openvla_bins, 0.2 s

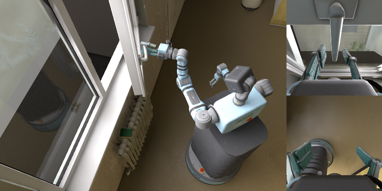R 640 -109 2169, 14 45 88, 89 -44 8, 120. L 7 -287 1513, -94 -26 24, -10 -46 -88, 50. Camera 2611, -10 -47 -88

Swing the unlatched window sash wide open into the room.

128 128 128 128 128 128 255 135 126 128 137 138 139 106
